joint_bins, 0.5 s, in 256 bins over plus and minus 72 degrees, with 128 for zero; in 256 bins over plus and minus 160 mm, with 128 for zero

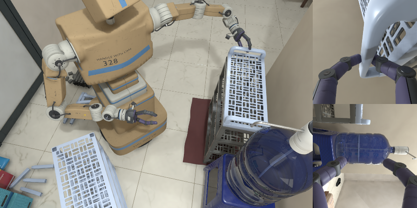R joints 16 28 -56 112 10 -5 21, 420 -2 665, 67 74 0, 0 0 100, 60, tips 0 -38 146, 0 38 146. L joints -27 69 43 40 -50 59 29, 340 732 704, 96 -16 -23, -22 4 -97, 9, tips 0 14 145, 0 -11 146. Torso joints 233. Camera 872 -267 1588, -47 29 -83, 54 84 -1

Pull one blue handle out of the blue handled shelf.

128 128 128 128 128 128 128 122 128 128 128 128 128 128 128 128 129 128 127 127 128 33 128 144 134 128 107 138 128
